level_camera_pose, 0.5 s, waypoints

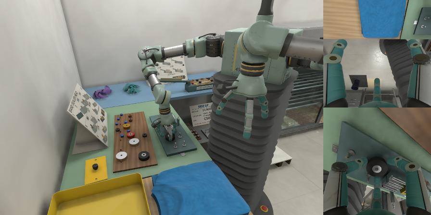R 14 621 864, 10 100 1, -26 1 97, 57, tips 0 -34 146, 30 18 147, -35 20 148. L 244 314 509, 0 100 0, -72 0 69, 142, tips 0 82 147, 71 -41 147, -71 -41 147. Base. Camera 674, -2 46 89, 100 4 0
R503655466510600501474501597057t500500500i500500500m500500500 L561579377500600500428500569142t500500500i500500500m500500500 B500500500

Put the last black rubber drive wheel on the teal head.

R477651440503600499531500595076t500489500i510505500m495503499
